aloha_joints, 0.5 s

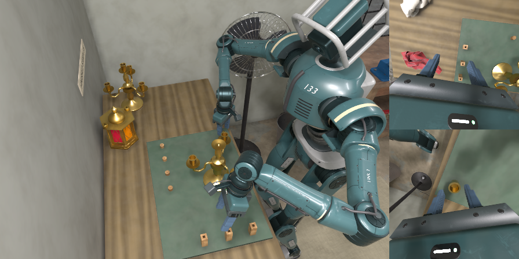R joints 69 54 -93 127 -112 82 -54, 331 -185 74, 0 1 -100, 78 63 0, 47. L joints 84 64 -71 106 -104 93 32, 498 335 273, 31 8 -95, -11 -99 -11, 66. Torso joints 450. Base. Camera 652 745 1081, -14 -69 -72, -97 23 -3
[1.472, 1.113, -1.237, 1.850, -1.814, 1.626, 0.566, 0.60, 1.201, 0.938, -1.619, 2.210, -1.951, 1.423, -0.948, 0.43, 0.450, 0.000, 0.000, 0.000]

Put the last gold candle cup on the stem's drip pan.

[1.472, 1.113, -1.238, 1.850, -1.814, 1.626, 0.566, 0.60, 1.134, 0.912, -1.658, 2.154, -2.042, 1.368, -0.940, 0.43, 0.450, 0.000, 0.000, 0.000]
